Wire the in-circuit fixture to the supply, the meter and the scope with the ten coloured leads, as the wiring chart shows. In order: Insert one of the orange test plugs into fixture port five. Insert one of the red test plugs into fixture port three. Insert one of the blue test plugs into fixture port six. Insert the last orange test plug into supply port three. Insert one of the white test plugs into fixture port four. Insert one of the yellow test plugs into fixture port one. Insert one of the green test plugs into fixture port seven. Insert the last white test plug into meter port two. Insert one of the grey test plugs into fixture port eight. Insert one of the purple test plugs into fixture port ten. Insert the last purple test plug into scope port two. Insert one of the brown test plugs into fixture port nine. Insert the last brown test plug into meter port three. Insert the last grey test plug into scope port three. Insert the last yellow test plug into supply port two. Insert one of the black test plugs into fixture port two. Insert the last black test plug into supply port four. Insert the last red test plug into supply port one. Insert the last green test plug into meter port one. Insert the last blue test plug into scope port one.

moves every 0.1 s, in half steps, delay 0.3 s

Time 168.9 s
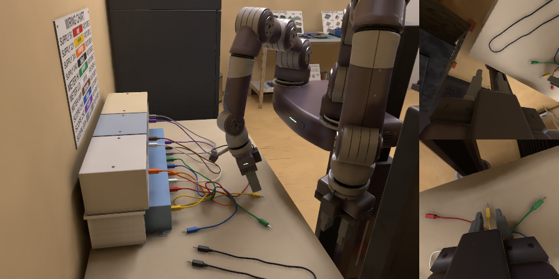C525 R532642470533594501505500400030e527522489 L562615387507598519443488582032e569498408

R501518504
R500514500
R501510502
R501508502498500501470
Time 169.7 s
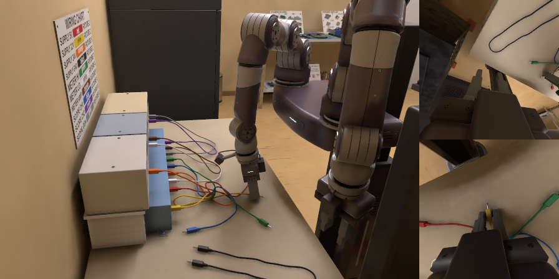C525 R532650471522598500499500400011e529526486 L562615387507598519443488582032e569498408

hold
R503490503
R503480503
R501466502500502500500
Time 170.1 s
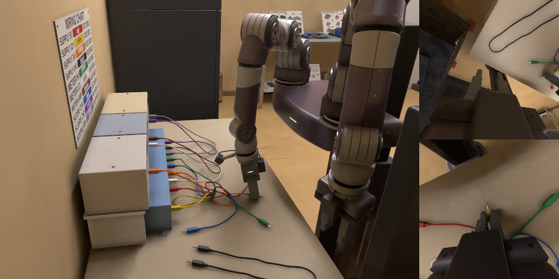C525 R532650471522598500499500400011e529526486 L562615387507598519443488582032e569498408

R501452502502508501500
R501438502505518503500
R501430502506532507500
R498428501509548510500
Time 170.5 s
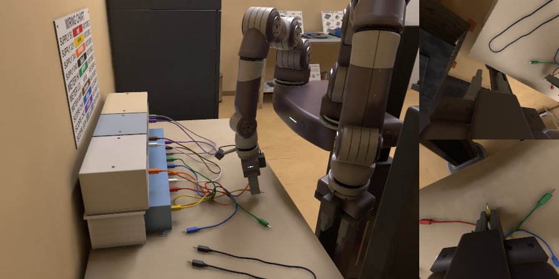C525 R532644471522598499498500400011e529523487 L562615387507598519443488582032e569498408

R496430499510560512500
R487432491508568512500
R479438485508572512500
R471442477506576513500
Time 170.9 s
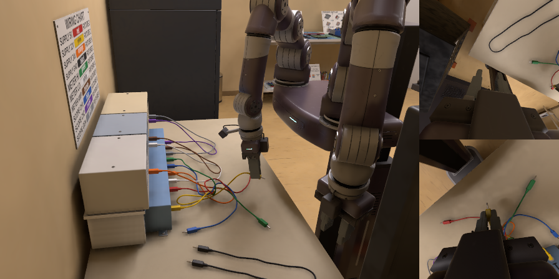C525 R532628470514599499463504407011e536506493 L562615387507598519443488582032e569498408

R463444471504576513500
R460446468501574512500
R460448468499574513500
R457452466496576514500
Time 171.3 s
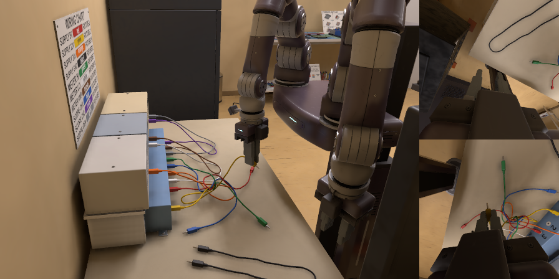C525 R525615465503600497420501440011e540498498 L562615387507598519443488582032e569498408

R453460466494576514500
R447474467491576513500
R443490468489574513500
R439502469487574512500
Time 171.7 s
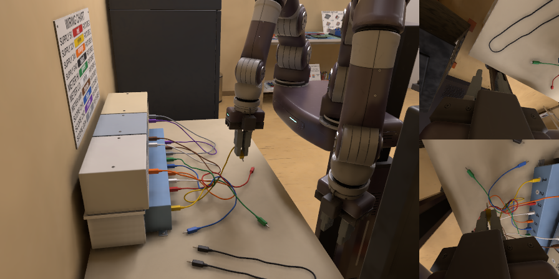C525 R517606459493600497401493486011e542495500 L562615387507598519443488582032e569498408

R436510470485574513500
R436514470483572513500
R435516468480572512500
R433516469478572510500
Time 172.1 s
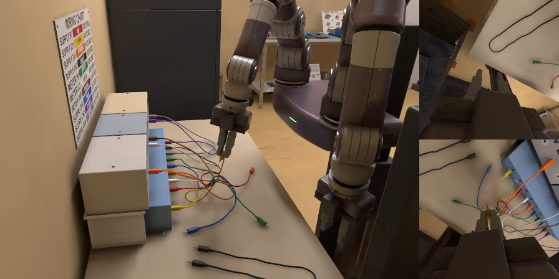C525 R502605451481598496413485547011e538500497 L562615387507598519443488582032e569498408

R434516471476570511500
R436518472476564511500
R439520474480554510500
R440524479484540509500
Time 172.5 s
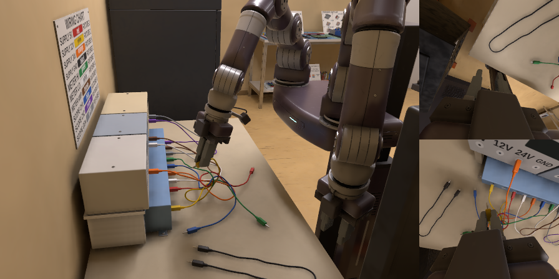C525 R487608443470595495451490587011e533509492 L562615387507598519443488582032e569498408

R446524484487524506500
R456520490492512502500
R465516495
R477510498
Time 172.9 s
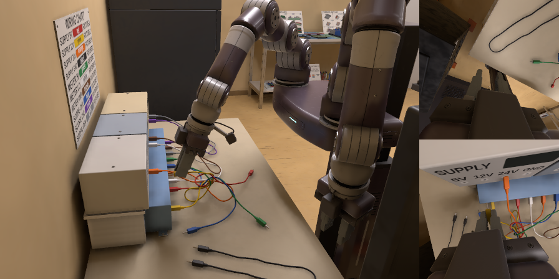C525 R475613439464593495479498598011e528517489 L562615387507598519443488582032e569498408

R487502499
hold
hold
hold
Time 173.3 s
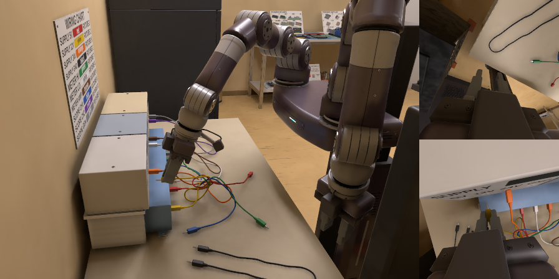C525 R468616437463593494483500598011e524525488 L562615387507598519443488582032e569498408

hold
hold
R494500502499500504500
R488500501498500507500
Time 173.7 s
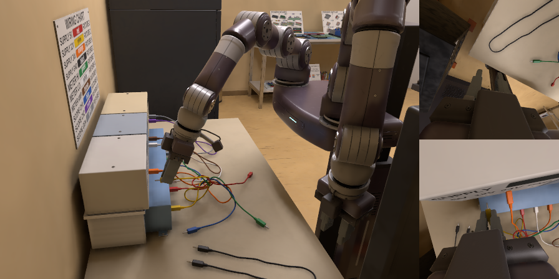C525 R468616437463593494482500598011e524525488 L562615387507598519443488582032e569498408

R486498502
R485498500
R485498500
R487498499
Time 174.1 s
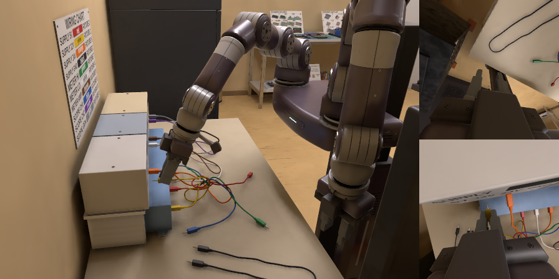C525 R466616437461592493483500598011e523526489 L562615387507598519443488582032e569498408

R485496498
R483498499499500502500
R479498498
R479498498
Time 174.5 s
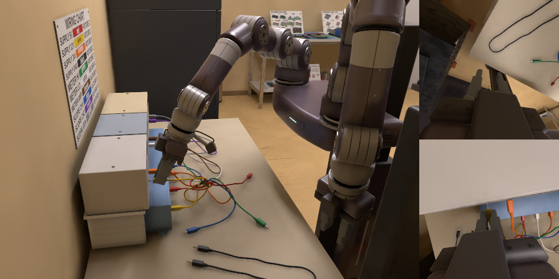C525 R463616437461592493482500598011e522529489 L562615387507598519443488582032e569498408

R474498497
R474498497
R479498498
R481498499
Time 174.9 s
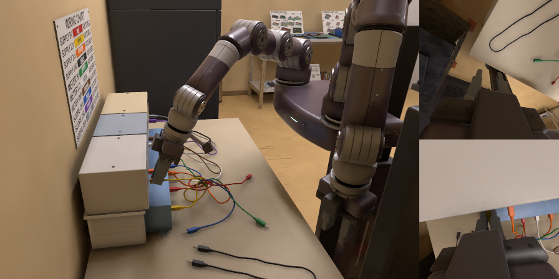C525 R460616436461592493482500598011e520532489 L563615388507598519443488582032e569498408

R489498499
R496498501
R498498501
hold
